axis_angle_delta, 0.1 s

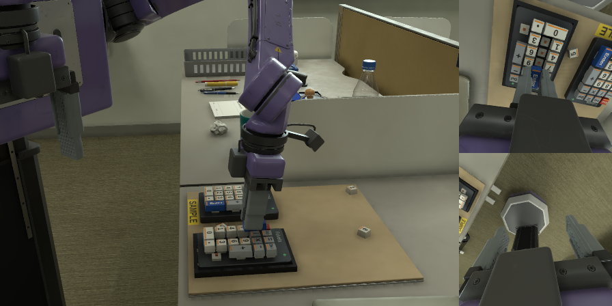R 387 -174 270, 0 0 -100, 0 -100 0, 94. L 463 134 74, -8 -8 -99, -70 71 0, 16. Base. Camera 794 -404 466, -52 75 -40, 82 57 -1

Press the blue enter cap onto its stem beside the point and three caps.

right position: 0.0 0.0 0.0; rotation: 0.89 -0.46 0.05 0.1
left position: -2.0 -5.0 -0.1; rotation: -0.05 -0.04 -1.00 3.7; gripper: 1.5
base: 0.0 0.0 0.0
